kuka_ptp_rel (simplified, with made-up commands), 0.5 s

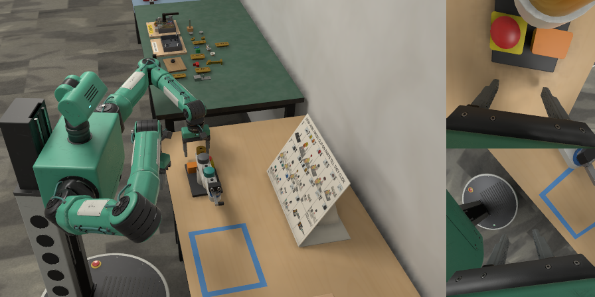R joints 127 36 -86 133 -51 87 25, 307 -96 244, 0 0 -100, 96 -30 0, 46. L joints 96 79 -97 134 90 -89 -20, 394 350 39, 0 1 -100, -96 -26 0, 80. Torso joints 493. Base. Camera 607 -1343 1325, -5 80 -60, 100 5 -1

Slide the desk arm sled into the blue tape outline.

L: PTP_REL {A1 -0.06, A2 -0.37, A3 0.03, A4 0.00, A5 0.00, A6 0.04, A7 0.37}
